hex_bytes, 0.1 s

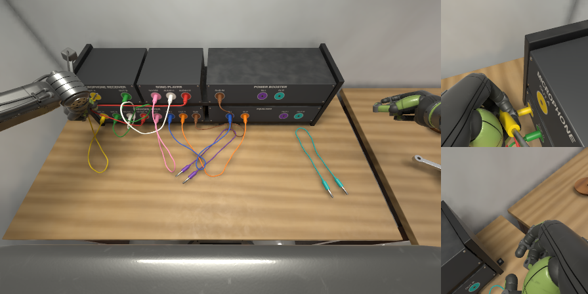R 428 377 371, -52 66 54, 81 18 55, 14, tips 17 26 106, 17 67 108, 6 43 74, -10 40 66, -22 39 59. L -433 480 457, 16 85 50, 98 -18 0, 0, tips 13 -54 101, 24 -31 95, 6 -46 61, -10 -42 58, -22 -41 52. Base. Head 0 58. Camera 639, 0 85 52, 100 0 0

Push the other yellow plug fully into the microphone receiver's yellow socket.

8047F8802800800800D9F8008008008008008008008008008008008008008008007FC7F47F7800800800DAD80F85A80B7F87C27FB7FF80C820800800800800800800800800804800800
